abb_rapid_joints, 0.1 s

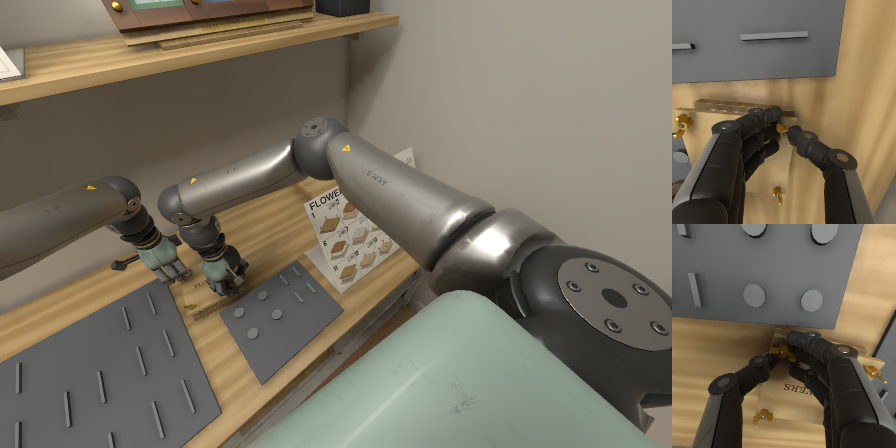R joints 90 3 -111 74 -69 6 54, 553 10 66, 0 1 -100, -30 95 1, 15, tips 0 -14 144, 23 12 146, 0 20 147, -23 12 146. L joints 93 6 -127 50 -61 25 -41, 673 130 70, 1 -1 -100, 100 -1 1, 9, tips 0 13 145, 23 -11 146, 0 -13 147, -23 -12 147. Torso joints 769. Base. Head -34 49. Camera 120 -43 693, 54 -37 -75, -56 -83 0
T_ROB_R: MoveAbsJ [90.2,3.4,-111.3,74.1,-68.9,5.6,54.2], vmax, fine, tool0;
T_ROB_R: g_MoveTo 15.3;
T_ROB_R: Set_thumb [0.0,-13.5,143.6];
T_ROB_R: Set_index [23.0,12.1,145.9];
T_ROB_R: Set_middle [0.0,19.5,147.1];
T_ROB_R: Set_ring [-23.0,11.8,145.8];
T_ROB_L: MoveAbsJ [93.0,5.8,-127.0,50.5,-61.3,24.6,-40.6], vmax, fine, tool0;
T_ROB_L: g_MoveTo 8.6;
T_ROB_L: Set_thumb [0.0,13.3,144.8];
T_ROB_L: Set_index [23.0,-10.9,146.0];
T_ROB_L: Set_middle [0.0,-13.0,147.2];
T_ROB_L: Set_ring [-23.0,-11.6,146.9];
Set_torso [768.6];
Set_base [0.0,0.0,0.0];
Set_head [-34.0,48.7];

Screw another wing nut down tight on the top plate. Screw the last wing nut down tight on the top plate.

T_ROB_R: MoveAbsJ [89.9,3.2,-111.7,73.8,-68.8,5.5,54.0], vmax, fine, tool0;
T_ROB_R: g_MoveTo 0.7;
T_ROB_R: Set_thumb [0.0,-11.1,142.9];
T_ROB_R: Set_index [23.0,11.7,145.8];
T_ROB_R: Set_middle [0.0,12.7,146.0];
T_ROB_R: Set_ring [-23.0,12.3,145.5];
T_ROB_L: MoveAbsJ [93.1,5.6,-127.4,50.4,-61.1,25.0,-46.7], vmax, fine, tool0;
T_ROB_L: g_MoveTo 5.5;
T_ROB_L: Set_thumb [0.0,11.6,144.2];
T_ROB_L: Set_index [23.0,-11.0,146.0];
T_ROB_L: Set_middle [0.0,-11.4,146.7];
T_ROB_L: Set_ring [-23.0,-11.5,146.9];
Set_torso [767.3];
Set_base [-0.1,0.0,0.0];
Set_head [-33.9,48.7];
